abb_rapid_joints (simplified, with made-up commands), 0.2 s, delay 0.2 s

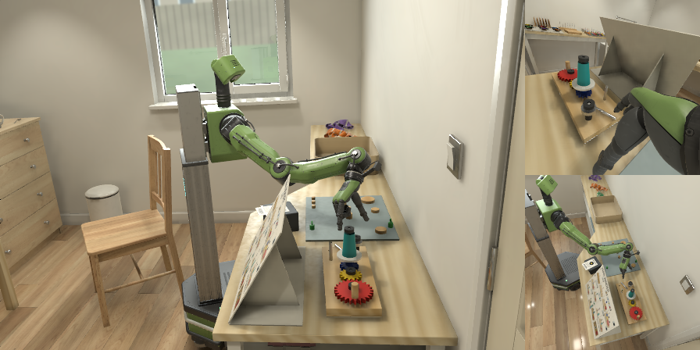R joints 40 62 54 -112 121, 344 -750 98, 11 -36 -93, -95 -30 0, 68, tips 15 -11 123, 15 102 125, 6 44 74, -10 40 66. Torso joints 546. Base. Camera -192 -1995 737, 18 93 -32, 97 -22 -6
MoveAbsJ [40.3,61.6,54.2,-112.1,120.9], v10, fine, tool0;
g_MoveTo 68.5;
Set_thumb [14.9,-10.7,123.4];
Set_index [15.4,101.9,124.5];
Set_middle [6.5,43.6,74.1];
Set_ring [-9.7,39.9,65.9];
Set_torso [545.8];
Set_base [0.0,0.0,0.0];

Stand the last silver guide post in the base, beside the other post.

MoveAbsJ [40.4,62.1,50.6,-109.8,121.6], v80, fine, tool0;
g_MoveTo 42.4;
Set_thumb [14.9,3.3,124.4];
Set_index [16.5,76.3,107.3];
Set_middle [6.4,43.6,74.1];
Set_ring [-9.7,39.9,66.0];
